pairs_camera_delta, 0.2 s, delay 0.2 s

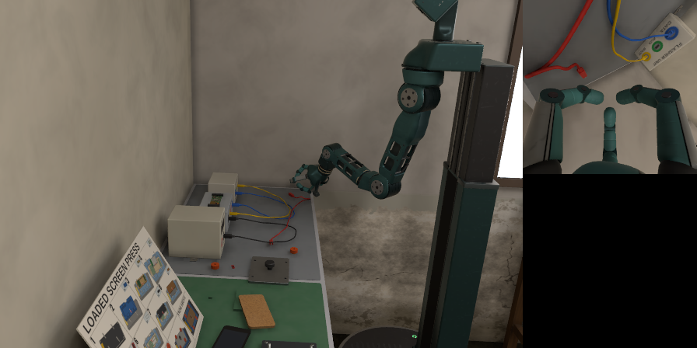R 141 32 2103, -74 25 62, -50 -83 -27, 21, tips 0 -19 137, 17 10 137, -16 9 136. Base. Camera 791, 3 -95 -33

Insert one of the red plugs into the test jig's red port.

position x=+1 y=+8 z=+13 rotation rx=-18.9 ry=+16.1 rz=+17.6 grip=-1 thumb thumb_x=+0 thumb_y=+0 thumb_z=+0 index index_x=+1 index_y=+1 index_z=+0 middle middle_x=+0 middle_y=+0 middle_z=+0 | base forward=+0 left=+0 turn_left=+0.0
